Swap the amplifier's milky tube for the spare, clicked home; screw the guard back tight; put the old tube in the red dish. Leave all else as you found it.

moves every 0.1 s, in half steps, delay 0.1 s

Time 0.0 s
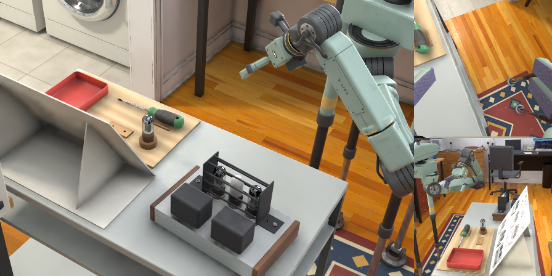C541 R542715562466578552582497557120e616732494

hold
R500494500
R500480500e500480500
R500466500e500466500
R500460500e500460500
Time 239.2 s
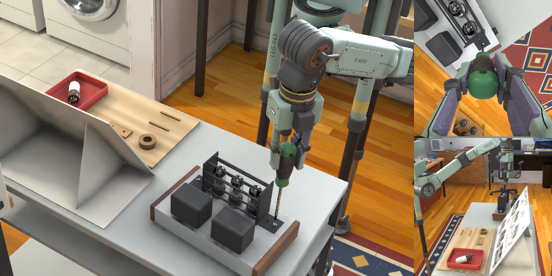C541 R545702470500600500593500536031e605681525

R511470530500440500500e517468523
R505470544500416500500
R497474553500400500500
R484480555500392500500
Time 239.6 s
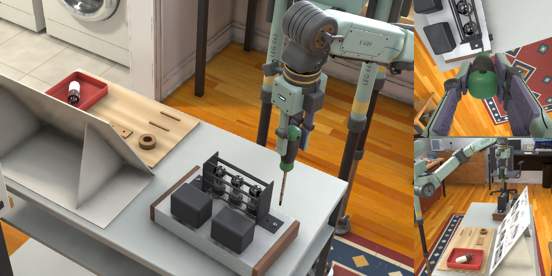C541 R547696477500600499564501577031e609674531

R476484553502390501500
R467486551502388501500
R461490546502388501500e490474515
R456492542502388501500e484492500
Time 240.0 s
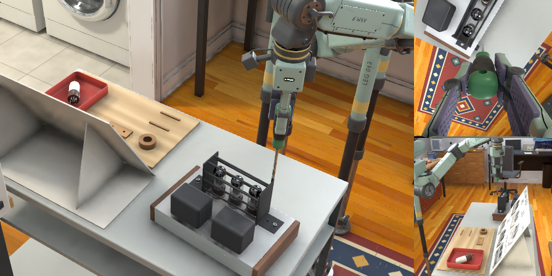C541 R541693489500600499487501599031e609666536

R455494538502390501500e481500492
R453496536500388500500e478500489
R452498535500388500500e475500489
R449500532502386501500e471500488
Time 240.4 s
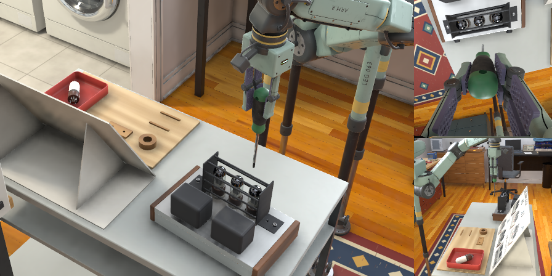C541 R530692498500600500413500549031e604666534

R448504527502386501500e468500488
R445508521500388500500e465502486
R444514516500386500500e462502486
R444522504500388500500e461504487
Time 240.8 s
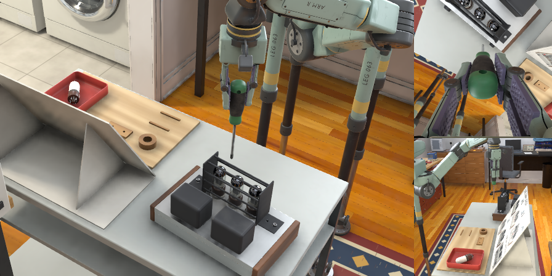C541 R518694503500600500406500466031e596666531

R446530493500392500500e459510486
R452534485499400502500e461522478
R462532480499414502500e470516482
R474526481499438502500e481504494
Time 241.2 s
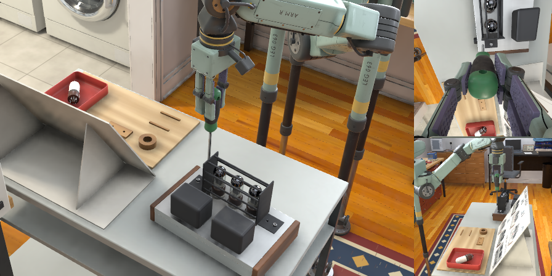C541 R508700501500600500446500416031e588669528

R485518487500458500500
R494510495500480500500
hold
R500500500
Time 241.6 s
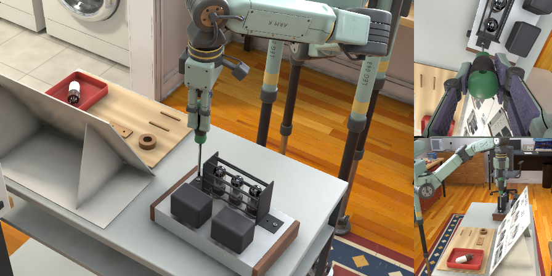C541 R505703498500600500470500405031e586669528

R500500500500500500500
R500500500500496500500
R500504500500482500500e501516490
R500510500500468500500
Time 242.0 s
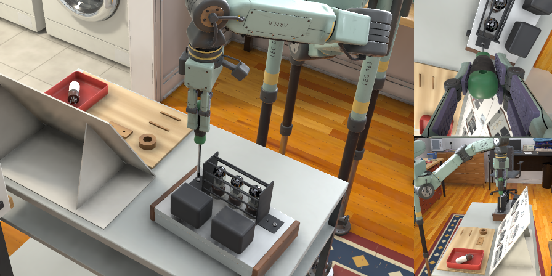C541 R505703498500600500475500403031e586670527

R500516500500462500500e505510494
R499514502500470500500
R499508502500526500500
R498506499500586500500
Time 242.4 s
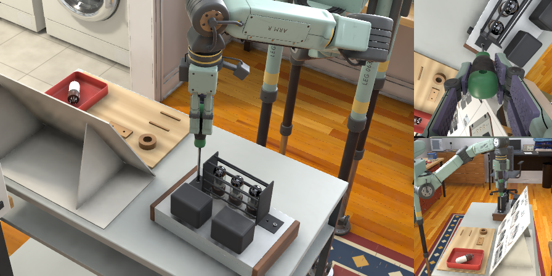C541 R505706498500600499485499401031e587672526

R498506496502614501500
R498506496502622501500
R498504499500620500500
R497504500500620500500
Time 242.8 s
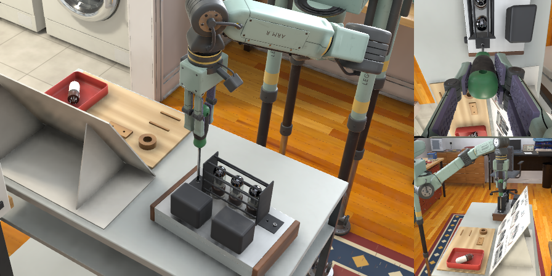C541 R505706498500600500421500439031e585678522

R498504499502620501500
R498504499502624501500
R497504500502622501500e495514493
R497504500500622500500e503496503
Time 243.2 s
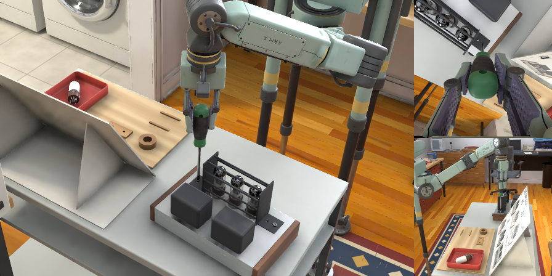C541 R505706498500600500406500533031e583682520

R497504500500622500500e502498501
R497504500502622501500e502496501
R499504502502622501500e503500500
R499504502500620500500e504506498
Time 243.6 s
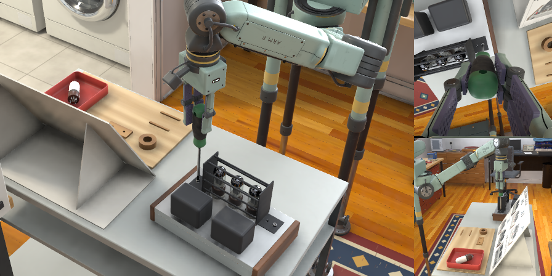C541 R504706498500600500466500594031e584681521

R499504502500624500500e503502500
R499504502502622501500
R500504500502622501500e504500501
R500504500502622501500
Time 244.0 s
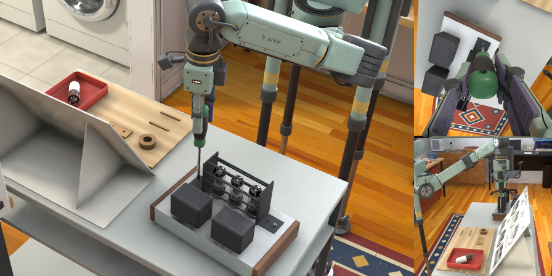C541 R504706499500600500543500590031e584682520

R502504501500624500500e507498501
R502504501500620500500e504498501
R502504501500620500500e503502500
R501504498500620500500e503502500
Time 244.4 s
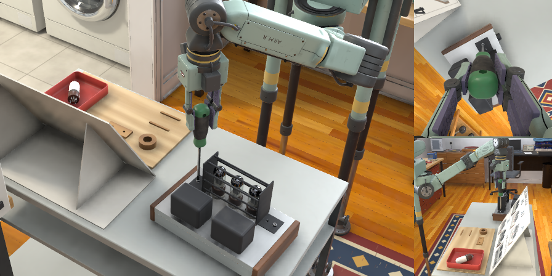C541 R505706499500600500599500511031e584682520

R501504498502618501500e501506496
R501504498502622501500e503500500
R500504500500622500500
R498504499500612500500
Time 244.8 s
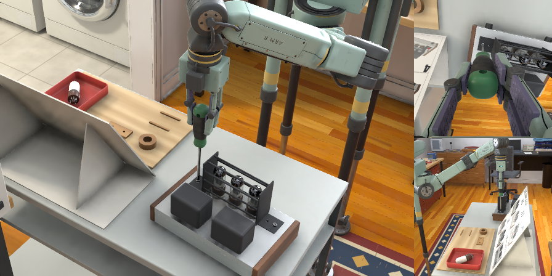C541 R505706499500600500578500438031e584682520

R500504497502570501500
R500502497502528501500
hold
hold
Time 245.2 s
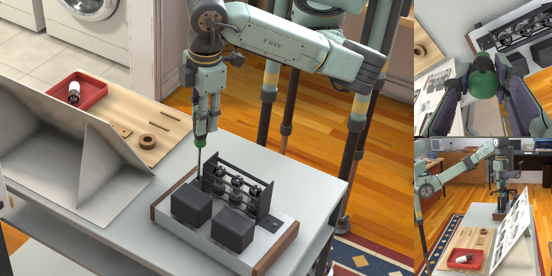C541 R505706499500600500546500411031e583685519

R499496502
R499492502500492500500
R499490502500452500500
R500494500500408503500e511472512
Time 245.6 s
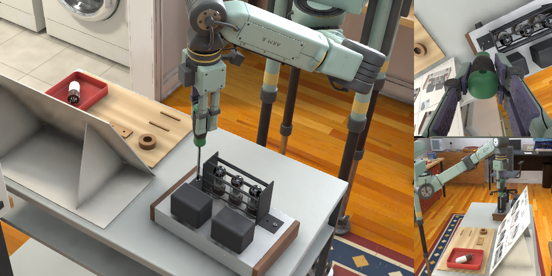C541 R505705499501600500559500419031e583683520

R500498500499388502500
R499500502500384500500
R499500502502382501500
R500500500502384501500
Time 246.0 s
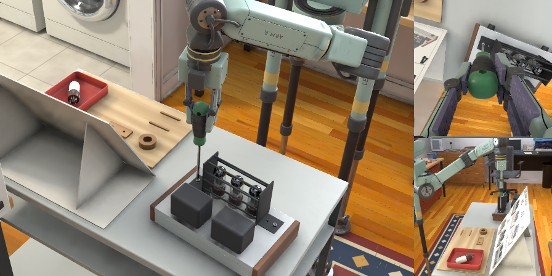C541 R505705499500600500600500504031e585676523

R500498500500384500500
R497498500500384500500e501486508
R496500499500380500500
R497500497500382500500e497500500
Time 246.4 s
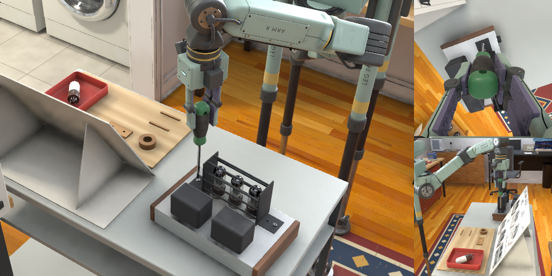C541 R504705499500600500561500580031e586672526

R500498497500380500500e500498500
R501500498500386500500e500502497
R501500498500382500500e501504498
R500500497500382500500e498504499
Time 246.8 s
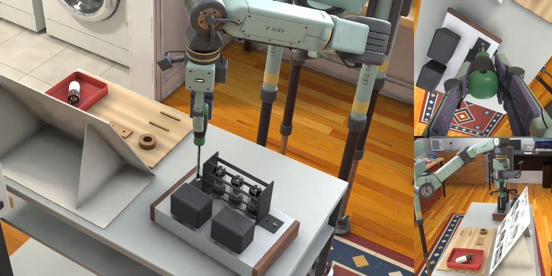C541 R504705498500600500478500597031e586673525

R500500497500382500500e499500502
R500500500500384500500e499498502
R501500498500384500500e502498501
R503498500500384500500e504498501
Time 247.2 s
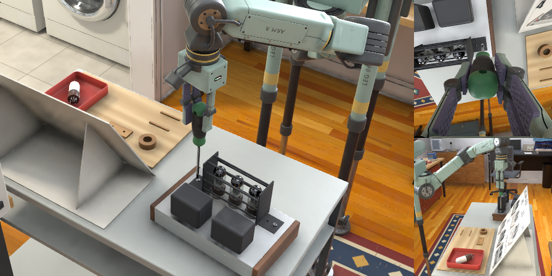C541 R504705498500600500411500546031e585673525

R503498500500380500500e500504497
R503500500500380500500e500500500
R501500498500384500500e500500500
R502500501500392500500e502498501
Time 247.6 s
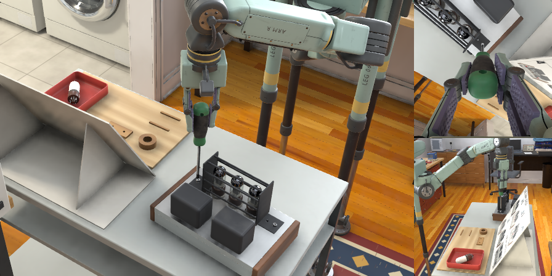C541 R505705498500600500404500471031e586673525

R502500501500430500500
R500500500500474500500
hold
hold
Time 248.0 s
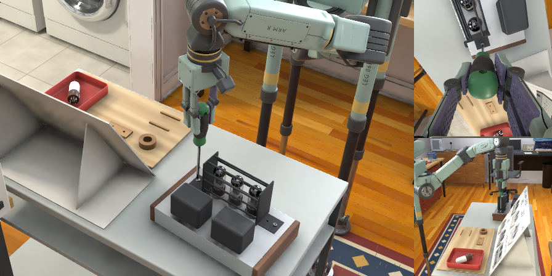C541 R505705498500600500418500442031e586672526

R503506500
R503512500500506500500
R500510500500544500500
R497504500500588500500
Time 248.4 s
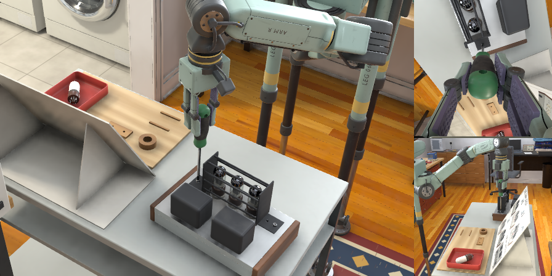C541 R505706498500600499408500462031e587674525

R497504500501608498500
R497504500501612498500
R499504502502610501500
R499504502502612501500
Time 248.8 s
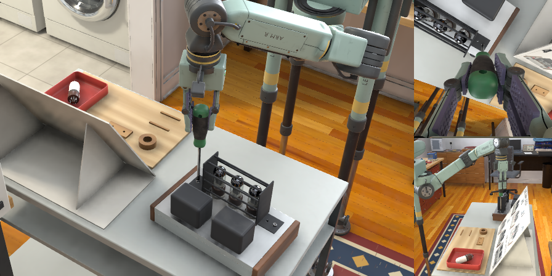C541 R505706498500600499406500533031e585679522

R499504502503610500500
R497504503501612498500e497510495
R497504503501610498500
R500504503502614501500e502494501
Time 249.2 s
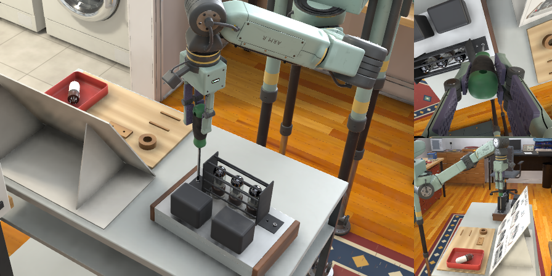C541 R504706499500600499459501591031e584682520

R500504503503614500500
R500504503501610498500e502500501
R500504503501610498500e502498501
R500504503503612500500
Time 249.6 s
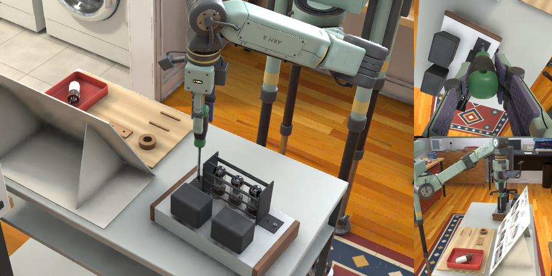C541 R505706499500600499549501587031e584681521

R502504501501610498500e501502498
R502504501501610498500
R502504501501612498500e502498501
R502504501501612498500e503496503
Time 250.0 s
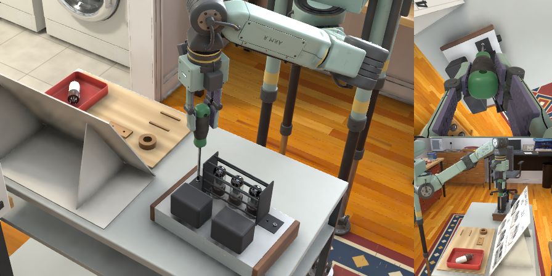C541 R505706499500600499594500533031e584682520

R503504500503612500500e503502500
R503504500501610498500e503500500
R501502498501612498500
R501502498501612498500
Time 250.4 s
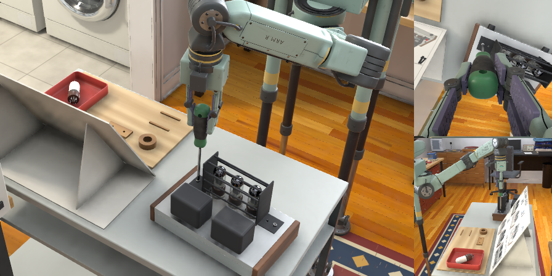C541 R505706499500600499588500452031e585683520

R501502498501610498500e500502500
R501502498501602498500e505494504
R500502500500564500500
R500502500501524498500
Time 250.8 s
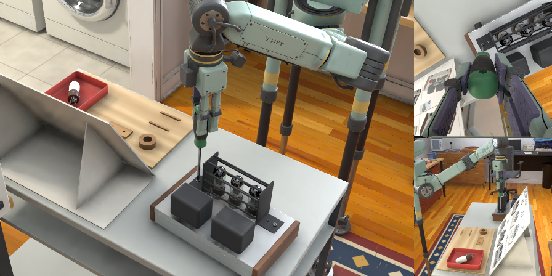C541 R506706499500600499537499407031e585683520

hold
hold
R500496500
R500492500502492501500
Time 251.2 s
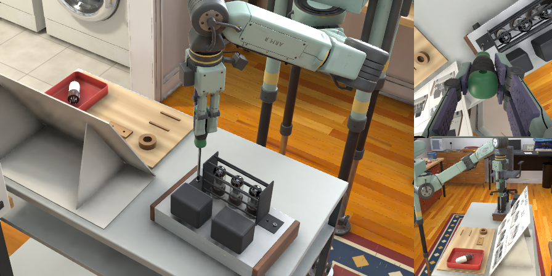C541 R505706499500600500537500407031e585683520

R500490503500450500500
R500494503500406500500
R499498502500386500500
R499500502500382500500
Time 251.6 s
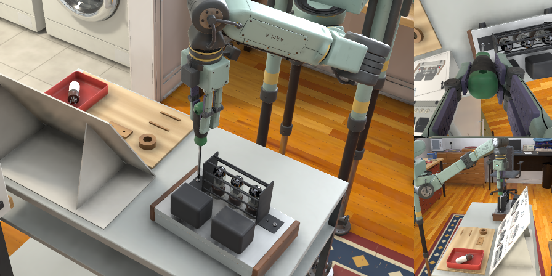C541 R505705499500600500587500450031e585679522

R499500502500384500500e507466519
R497500503502380501500
R497498500500382503500e504482511
R498498499500384500500e500490506
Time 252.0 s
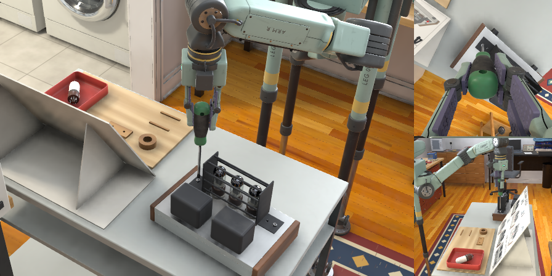C541 R505705499500600500597500525031e586673525

R498500499500382500500e498502499
R497498500500382500500
R497500497500384500500e497502500
R500498497500382500500e497498500
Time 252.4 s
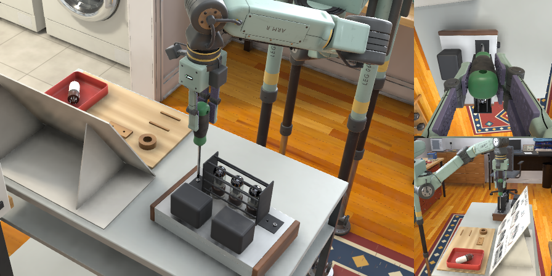C541 R504705499500600500542500591031e586672525

R500500497500382500500e500504497
R500498497500382500500e498500499
R500500497500382500500e498504499
R500500497500382500500e499498502
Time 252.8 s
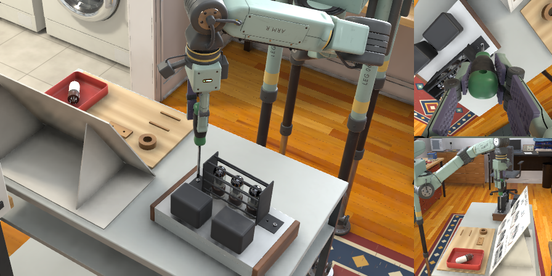C541 R504705498500600500457500590031e586673525

R501500498500382500500e500500500
R503500500500382500500e502496501
R503500500500382500500e503500500
R501498498500384500500e500504497
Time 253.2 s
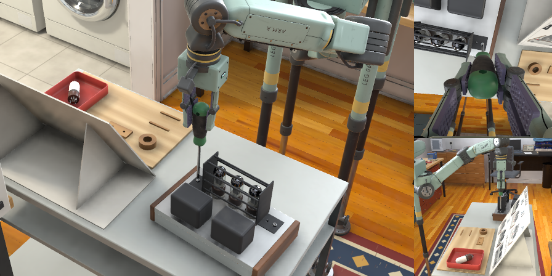C541 R505705498500600500403500525031e586672525

R501500498500380500500e500500500
R503502500500390500500e502498501
R503506500500430500500e504508495
R500512500500484500500
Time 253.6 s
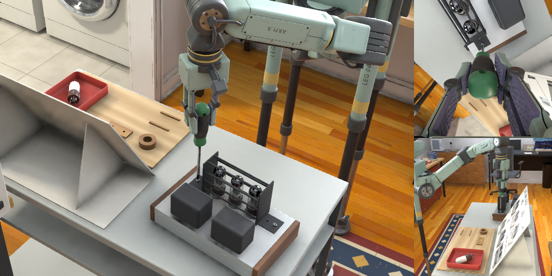C541 R505705498500600500412500453031e587673525

R499510502501546498500e499528486
R497504500500594500500e493528484
R497504500501614498500
R497504500503620500500
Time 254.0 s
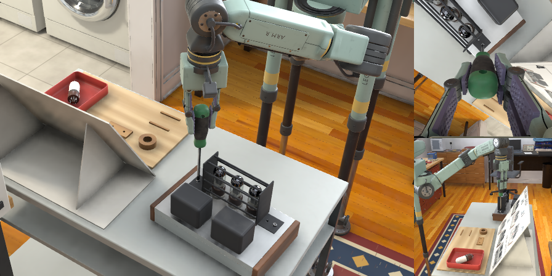C541 R505706498500600499400500506031e585678522

R499504502502620501500
R499504502502620501500
R497504503501620498500e498504499
R497504503501618498500
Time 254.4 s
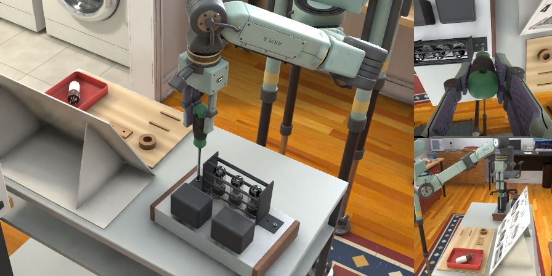C541 R504706498500600499441501581031e584682520

R500504503503618500500e503498503
R500504503503618500500
R500504503503620500500e503502500
R500504503501620498500e502496501
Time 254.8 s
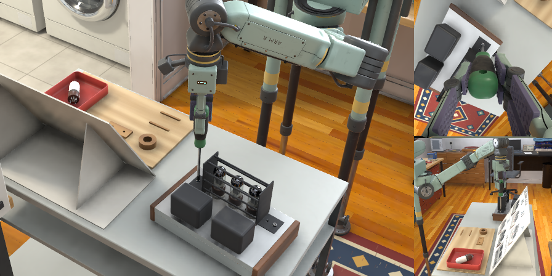C541 R504706499500600499524501597031e584682520

R500504503501620498500
R502504501501618498500e500500500
R502504501503618500500
R503504503503618500500e506498502
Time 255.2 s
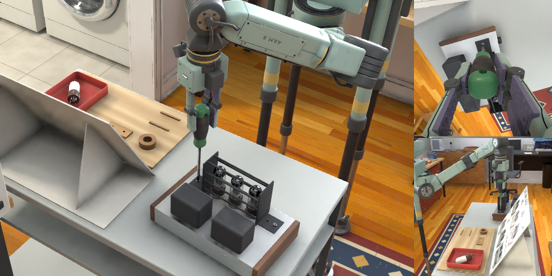C541 R505706499500600499591501542031e585683520

R502504501501618498500
R503504500501618498500e503500500
R501502498501618498500e502498501
R503502497503620500500
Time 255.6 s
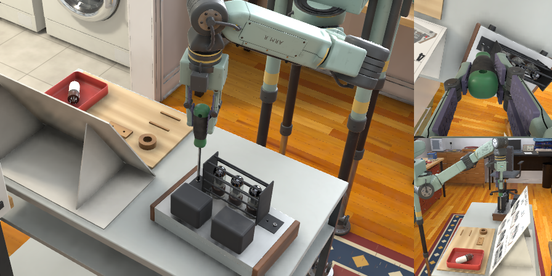C541 R505706499500600499590500457031e585682520

R501502498501620498500
R501502498501610498500
R500502500500572500500e497510495
hold
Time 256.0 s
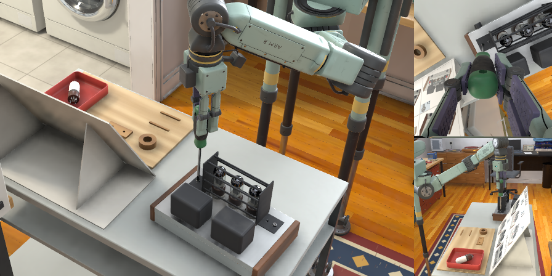C541 R506706499500600499538499407031e584686519

hold
hold
R500496500
R500492500503492500500
R499490502502452501500
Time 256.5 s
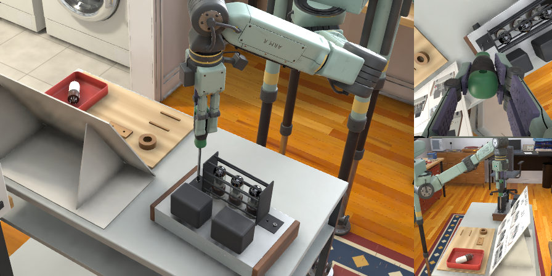C541 R506706499500600500537500407031e584685519

R499496502500406500500e510470513
R500498503500386500500
R499498502500384500500
R499500502500382500500
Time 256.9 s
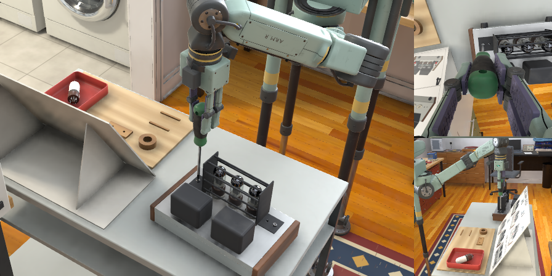C541 R505705499500600500587500451031e585679522

R497500500500384500500
R497498500500384500500
R497498500500384500500e502480513
R498500499499384502500e502488507
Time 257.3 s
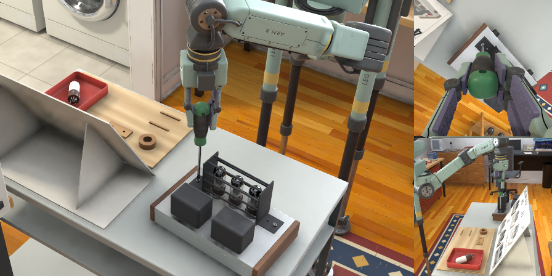C541 R505705499500600500594500535031e586673525

R498500499499380502500e502498501
R498498499500382500500e499498502
R498498499500382500500e497500500
R500500497500382500500e499496502
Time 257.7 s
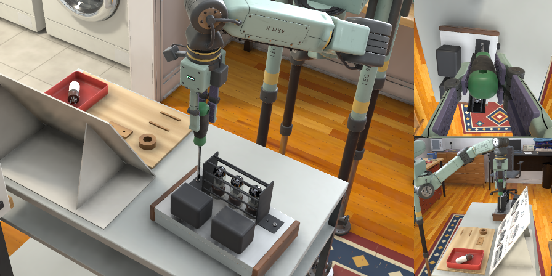C541 R504705499500600500522500598031e586673525

R500500497500380500500e500504497
R500500497500380500500
R500500497500384500500e500502500
R501498498500384500500e502500501
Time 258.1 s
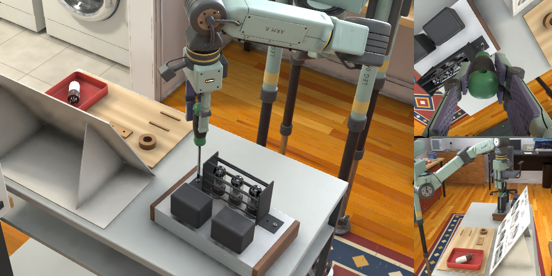C541 R504705498500600500439500579031e586672525

R501500498500380500500e501504498
R504498498500380500500e502498501
R503500500500382500500e500504497
R503500500500382500500e503498503
